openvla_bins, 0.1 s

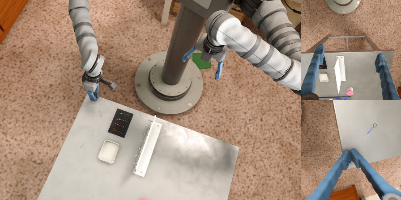R -259 -13 1295, -14 54 83, -26 79 -55, 0. L 191 -125 1045, -8 34 94, 86 50 -11, 124. Camera 1243, 8 -34 -94

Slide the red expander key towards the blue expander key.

128 127 127 128 128 128 0 128 128 128 128 128 128 255
